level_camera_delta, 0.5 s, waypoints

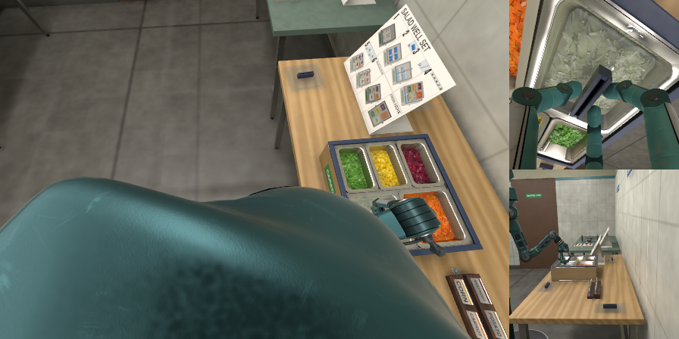R 373 644 127, 1 99 15, -100 2 -8, 28, tips 0 -26 151, 18 10 150, -18 10 150. Base. Camera 782, 0 91 41, 100 0 0

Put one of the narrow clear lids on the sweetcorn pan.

R502459487499506500509t500499501i506504502m495503502 B500500500
